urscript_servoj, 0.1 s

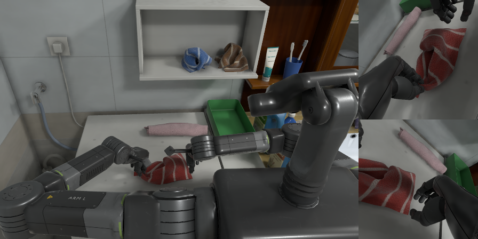R joints 79 -4 -91 95 38 -95 96, 422 141 54, 4 0 -100, 100 2 4, 22, tips 15 29 124, 21 65 125, 4 66 125, -13 66 122, -27 68 109. L joints 50 81 -63 117 72 -41 9, 421 326 32, 3 -2 -100, -87 48 -3, 0, tips 13 -39 125, 19 -54 127, 3 -52 126, -12 -47 122, -28 -49 109. Torso joints 294. Base. Camera -301 249 786, 81 -7 -58, -6 -100 3
servoj([1.3747, -0.0689, -1.5960, 1.6554, 0.6556, -1.6652, 1.6695]) # right
rq_move(197) # right
set_thumb([0.015, 0.029, 0.124]) # right
set_index([0.021, 0.065, 0.125]) # right
set_middle([0.004, 0.066, 0.125]) # right
set_ring([-0.013, 0.066, 0.122]) # right
set_little([-0.027, 0.068, 0.109]) # right
servoj([0.8681, 1.4204, -1.0951, 2.0390, 1.2537, -0.7144, 0.1627]) # left
rq_move(255) # left
set_thumb([0.013, -0.039, 0.125]) # left
set_index([0.019, -0.054, 0.127]) # left
set_middle([0.003, -0.052, 0.126]) # left
set_ring([-0.012, -0.047, 0.122]) # left
set_little([-0.028, -0.049, 0.109]) # left
set_torso([0.294])
set_base([0.000, 0.000, 0.0000])

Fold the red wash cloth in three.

servoj([1.3635, -0.0691, -1.6197, 1.6512, 0.6318, -1.6000, 1.6236]) # right
rq_move(195) # right
set_thumb([0.015, 0.028, 0.124]) # right
set_index([0.021, 0.066, 0.126]) # right
set_middle([0.004, 0.066, 0.126]) # right
set_thumb([0.018, -0.065, 0.115]) # left
set_index([0.019, -0.038, 0.120]) # left
set_middle([0.004, -0.046, 0.122]) # left
set_ring([-0.012, -0.048, 0.122]) # left
set_base([0.000, 0.000, -0.0002])
